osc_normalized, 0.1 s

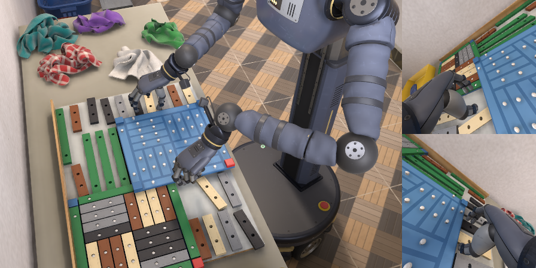R 453 -223 780, 16 -6 -98, 91 -38 17, 58, tips 15 10 124, 24 83 126, 6 83 125, -10 40 66, -22 40 60. L 507 117 817, -1 0 -100, -99 12 1, 34, tips 15 -22 125, 24 -71 125, 6 -71 125, -10 -40 66, -22 -39 60. Base. Camera 909 758 1810, -38 -56 -74, -83 56 0

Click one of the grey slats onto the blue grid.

[0.005, 0.005, -0.005, 0.000, 0.000, 0.000, -0.20, 0.000, 0.000, 0.000, 0.000, 0.000, 0.000, 0.000, 0.000, 0.000, 0.000, 0.000, 0.000, 0.000, 0.000, 0.000, 0.011, -0.006, -0.036, -0.003, -0.003, -0.013, 0.28, 0.000, 0.000, 0.000, 0.000, 0.000, 0.000, 0.000, 0.000, 0.000, 0.000, 0.000, 0.000, 0.000, 0.000, 0.000, 0.000, 0.000, 0.000]
